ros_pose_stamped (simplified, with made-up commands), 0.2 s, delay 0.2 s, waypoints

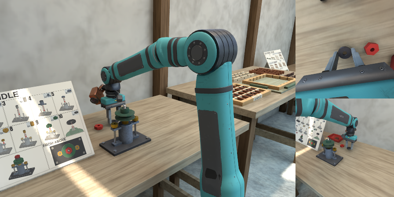R 678 78 29, 0 0 -100, -14 99 0, 41. Base. Camera -325 541 489, 80 -52 -31, -55 -84 0
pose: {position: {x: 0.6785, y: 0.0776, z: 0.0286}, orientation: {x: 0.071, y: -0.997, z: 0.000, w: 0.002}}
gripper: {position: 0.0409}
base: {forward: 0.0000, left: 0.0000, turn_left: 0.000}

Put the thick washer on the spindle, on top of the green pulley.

pose: {position: {x: 0.6168, y: 0.0913, z: 0.1384}, orientation: {x: 0.069, y: -0.998, z: 0.002, w: 0.001}}
gripper: {position: 0.0310}
base: {forward: -0.0005, left: 0.0005, turn_left: 0.000}
